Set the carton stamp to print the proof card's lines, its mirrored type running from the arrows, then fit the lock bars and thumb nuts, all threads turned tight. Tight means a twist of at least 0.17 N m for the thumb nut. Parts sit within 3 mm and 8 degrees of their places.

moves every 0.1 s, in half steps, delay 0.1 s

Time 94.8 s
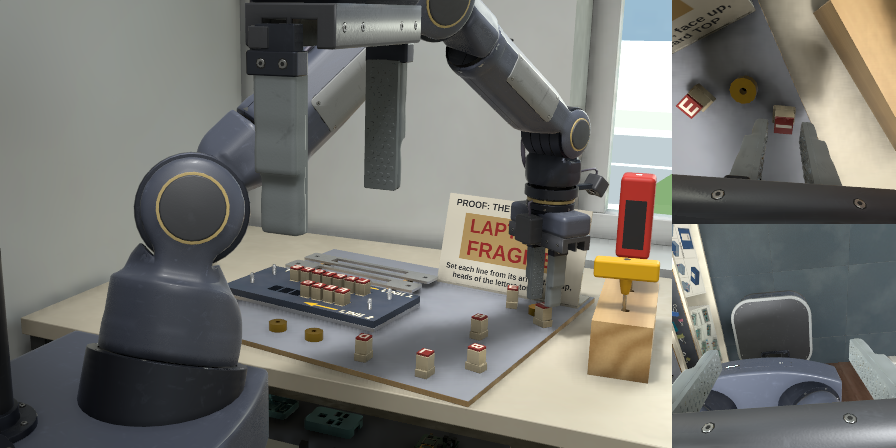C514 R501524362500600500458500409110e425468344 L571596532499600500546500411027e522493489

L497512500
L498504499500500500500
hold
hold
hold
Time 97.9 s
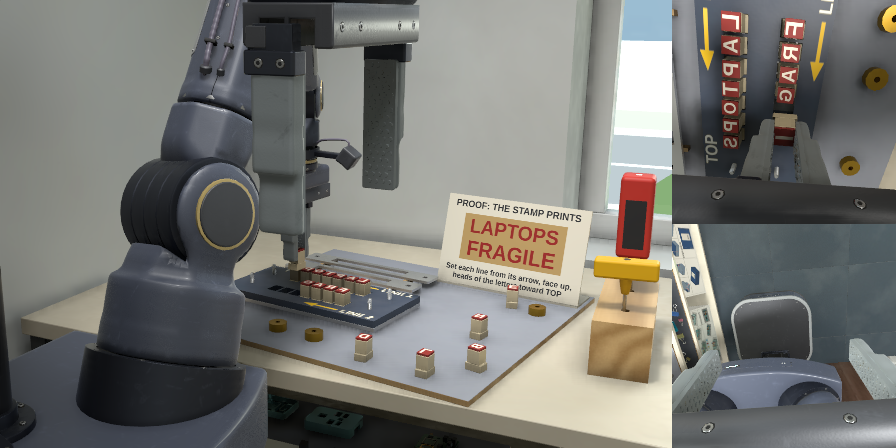C514 R501524362500600500458500409110e425468344 L485587552500600500445500416016e484473496

L500536500
L500516500
hold
L498498499
hold
hold
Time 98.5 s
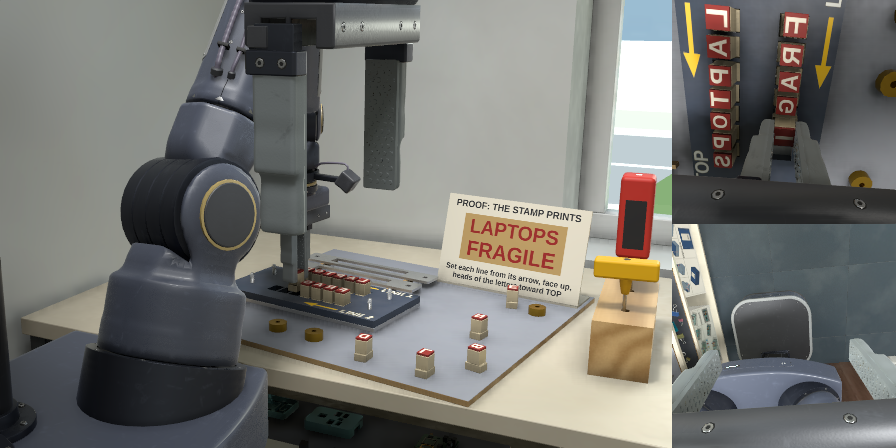C514 R501524362500600500458500409110e425468344 L485594552500600500445500417016e489477500

L500500497
L500504497
L500508497
L498508499
L498510499
L498510499
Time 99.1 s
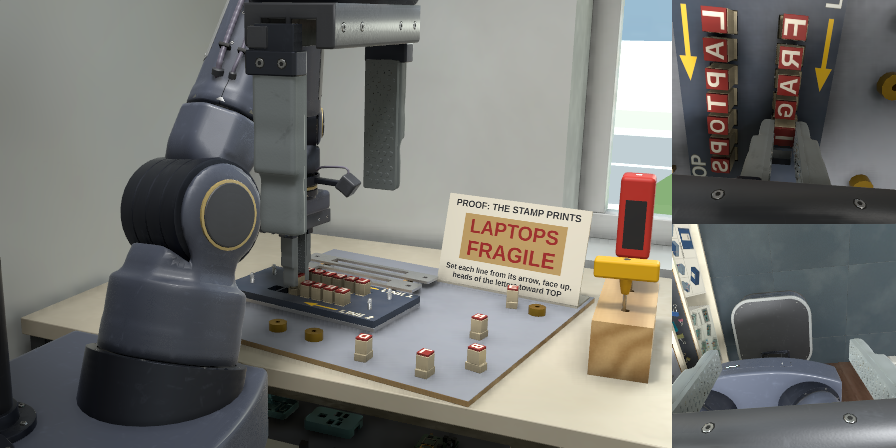C514 R501524362500600500458500409110e425468344 L486595552500600500445500417016e489477501

L497508500
L497506500
L498504499
hold
hold
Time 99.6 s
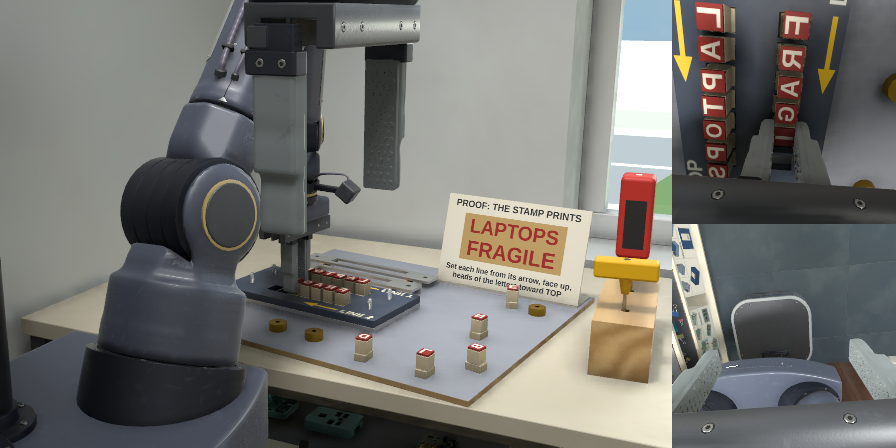C514 R501524362500600500458500409110e425468344 L486598552500600500445500417016e490479503

L498500499500502500511
hold
hold
hold
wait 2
L498492499
